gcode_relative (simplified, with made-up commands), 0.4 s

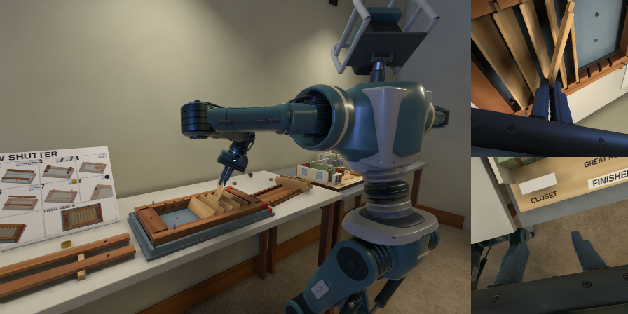R 329 -374 162, 0 0 -100, 10 -100 0, 63. L 373 360 126, 20 38 -91, 32 85 42, 5. Base. Camera -391 695 388, 87 -45 -19, -46 -89 0

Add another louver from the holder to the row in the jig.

T2 G91 G1 X-15.3 Y69.7 Z-4.7 A3.3 B-1.9 C23.2 S0.0
